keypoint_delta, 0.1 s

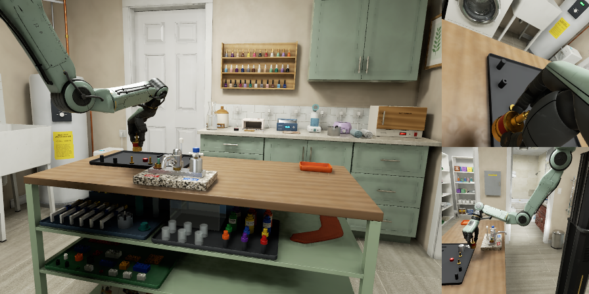R -362 199 1233, -1 100 -1, -73 0 68, 15, tips 19 33 148, 20 80 150, 8 54 76, -13 52 68. Base. Camera 1143, 0 17 99, 100 -2 0

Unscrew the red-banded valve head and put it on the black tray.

R465509542489500511511500492t502524493i504475492m500500500r500500500 B500500500
